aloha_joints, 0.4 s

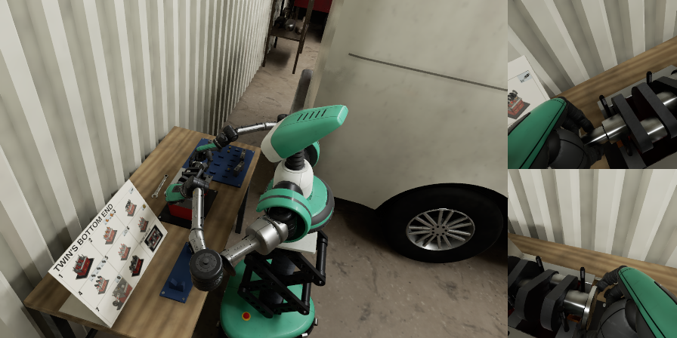R joints 53 74 -50 129 65 -47 67, 477 -144 144, 1 56 -83, 100 0 1, 34, tips 13 16 124, 15 84 125, 7 45 62, -11 43 56, -22 42 51. L joints 85 57 -77 128 54 -70 78, 477 87 147, 0 -27 -96, -100 1 0, 3, tips 16 -35 124, 15 -63 125, 7 -44 63, -10 -42 56, -22 -42 51. Torso joints 231. Base. Camera 96 935 1112, 9 -77 -63, -96 -23 14
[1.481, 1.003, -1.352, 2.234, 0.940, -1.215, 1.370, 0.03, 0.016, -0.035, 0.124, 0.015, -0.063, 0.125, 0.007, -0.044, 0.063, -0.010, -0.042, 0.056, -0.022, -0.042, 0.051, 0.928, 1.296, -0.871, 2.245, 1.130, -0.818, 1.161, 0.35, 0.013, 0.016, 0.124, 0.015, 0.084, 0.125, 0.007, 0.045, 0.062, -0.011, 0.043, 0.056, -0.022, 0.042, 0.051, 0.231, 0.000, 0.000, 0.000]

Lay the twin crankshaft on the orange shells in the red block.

[1.472, 1.014, -1.362, 2.244, 0.921, -1.203, 1.377, 0.00, 0.021, -0.075, 0.101, 0.024, -0.021, 0.100, 0.007, -0.045, 0.063, -0.011, -0.042, 0.056, -0.022, -0.042, 0.051, 0.951, 1.312, -0.911, 2.249, 1.121, -0.789, 1.171, 0.19, 0.020, 0.060, 0.108, 0.021, 0.035, 0.109, 0.007, 0.045, 0.062, -0.011, 0.043, 0.056, -0.022, 0.042, 0.051, 0.230, 0.000, 0.000, 0.000]
